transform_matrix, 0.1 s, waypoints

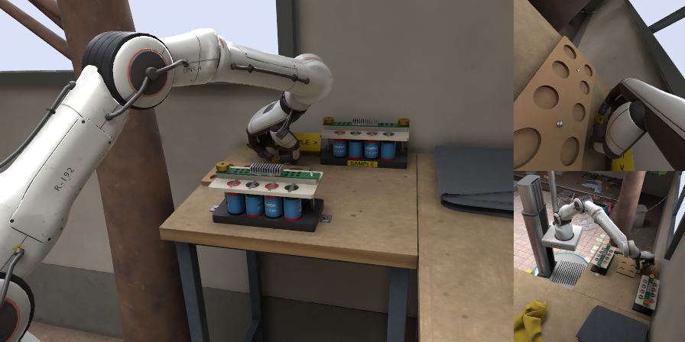R 729 -342 2, 37 -17 -91, 51 86 4, 9, tips 25 44 154, 25 87 155, 9 62 99, -14 58 89, -30 56 80. Base. Camera -345 -410 438, 91 11 -39, 9 -99 -7
matrix: -0.777 0.510 0.369 0.729 0.482 0.859 -0.172 -0.342 -0.404 0.044 -0.914 0.002; gripper: 0.009; thumb: 0.025 0.044 0.154; index: 0.025 0.087 0.155; middle: 0.009 0.062 0.099; ring: -0.014 0.058 0.089; little: -0.030 0.056 0.080
base: 0.000 0.000 0.000

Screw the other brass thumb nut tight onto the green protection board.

matrix: -0.777 0.510 0.369 0.729 0.482 0.859 -0.172 -0.341 -0.405 0.044 -0.913 0.013; gripper: 0.000; thumb: 0.025 0.048 0.152; index: 0.026 0.082 0.154; middle: 0.009 0.062 0.095; ring: -0.014 0.058 0.085; little: -0.029 0.057 0.078
base: 0.000 0.000 -0.001
